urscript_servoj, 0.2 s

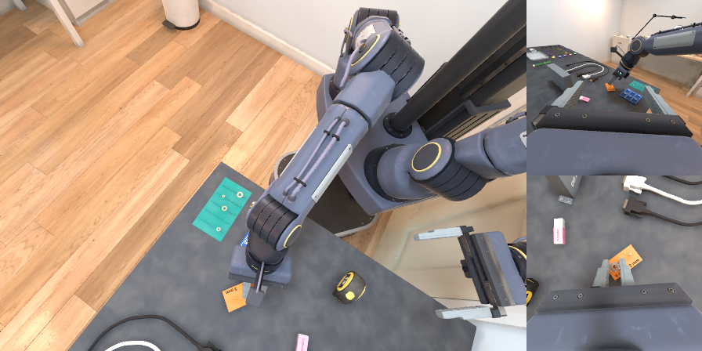R joints -58 80 -32 48 37 46 145, 514 333 840, 21 45 -86, 90 -43 0, 18. L joints 52 -16 -48 139 63 88 32, 223 376 1010, 97 -17 -15, -17 -99 1, 110. Torso joints 427. Camera 553 301 1444, -20 -34 -92, -96 26 11
servoj([-1.0179, 1.3925, -0.5603, 0.8331, 0.6490, 0.7954, 2.5241]) # right
rq_move(213) # right
servoj([0.9070, -0.2739, -0.8354, 2.4302, 1.0921, 1.5286, 0.5648]) # left
rq_move(0) # left
set_torso([0.427])

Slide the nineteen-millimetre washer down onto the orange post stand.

servoj([-1.0158, 1.3990, -0.5574, 0.8352, 0.6506, 0.7866, 2.5209]) # right
rq_move(227) # right
